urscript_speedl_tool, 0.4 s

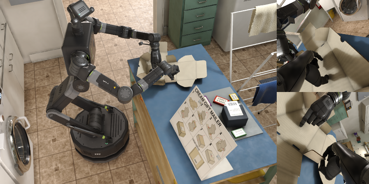R 190 1357 1394, 35 94 -3, 18 -3 98, 0, tips 18 38 106, 19 52 108, 7 43 67, -10 40 60, -21 40 54. L 67 1395 1541, 11 99 -1, 7 1 100, 35, tips 14 -18 123, 16 -92 125, 6 -44 73, -10 -41 65, -22 -40 59. Base. Camera 1412, -3 73 68, 100 4 0

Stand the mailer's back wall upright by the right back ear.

speedl(in_tool([0.074, -0.003, -0.061, -0.04, -0.36, 0.01]), a=5) # right
rq_move(255) # right
set_thumb([0.000, 0.000, 0.000]) # right
set_index([0.000, 0.000, 0.000]) # right
set_middle([0.000, 0.000, -0.004]) # right
set_ring([0.000, 0.002, -0.003]) # right
set_little([0.000, 0.000, -0.002]) # right
speedl(in_tool([-0.001, 0.001, 0.001, 0.00, 0.00, 0.00]), a=5) # left
rq_move(119) # left
set_thumb([0.000, 0.000, 0.000]) # left
set_index([0.000, 0.000, 0.000]) # left
set_middle([0.000, 0.000, 0.000]) # left
set_ring([0.000, 0.000, 0.000]) # left
set_little([0.000, 0.000, 0.000]) # left
set_base([0.000, 0.000, 0.000])
